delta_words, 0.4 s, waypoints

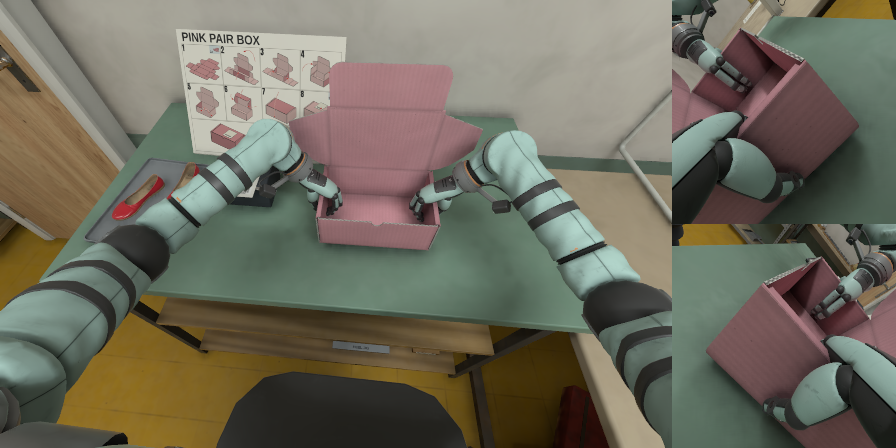R 196 519 392, 0 100 0, -100 0 9, 5, tips 13 29 104, 18 47 104, 4 47 103. L -31 522 412, -3 100 0, -100 -3 10, 5, tips 12 -31 104, 17 -48 103, 4 -49 104. Base. Head 6 50. Camera 1408, -1 81 58, 100 1 0

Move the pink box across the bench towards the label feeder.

R down 18 near 2 tipleft 1 close 5t502519492i500495498m500500500 L left 2 down 14 tipright 2 close 5t501481492i500507497m500501499 B499499500 E499500
